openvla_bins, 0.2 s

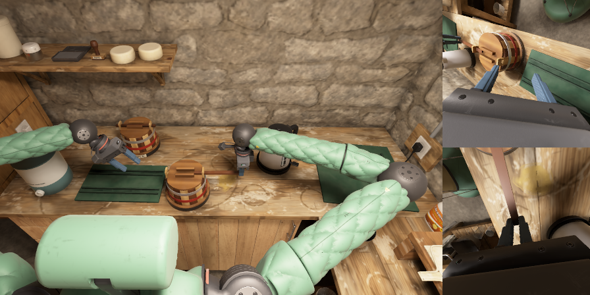R 85 103 1056, 0 72 70, 0 -70 72, 13. L -360 67 971, 56 59 58, -83 40 40, 70. Base. Camera 1873, 0 -71 -70

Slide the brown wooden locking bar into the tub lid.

99 128 128 128 128 128 1 128 128 128 128 128 128 163 128 128 128
